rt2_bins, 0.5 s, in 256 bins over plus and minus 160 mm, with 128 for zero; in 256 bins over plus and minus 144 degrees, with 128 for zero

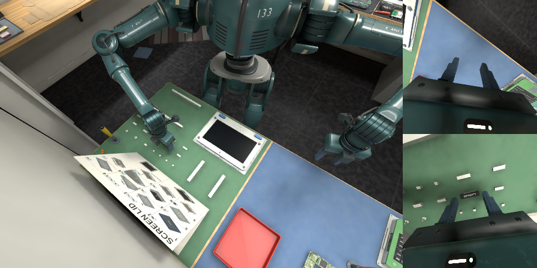R 443 -216 37, 0 0 -100, 30 95 0, 57. L 366 400 173, 0 0 -100, -4 100 0, 50. Base. Camera 719 87 802, -43 -19 -88, -33 94 -4

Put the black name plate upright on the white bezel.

0 128 128 117 128 128 128 123 128 128 128 128 128 128 139 128 128 128
